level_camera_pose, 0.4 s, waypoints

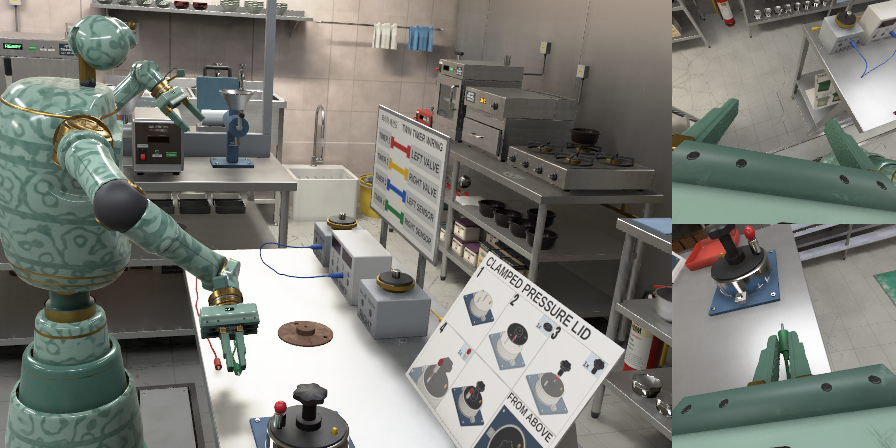R -143 660 1211, 27 53 -81, -95 2 -30, 13. L -427 390 2257, 73 68 -7, -22 14 -97, 110. Base. Camera 708, 2 29 96, 100 -7 0
R464665553527553419405502470013 L393597814573568493478514403110 B500500500

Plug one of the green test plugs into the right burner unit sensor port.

R480656573564548440431502428000
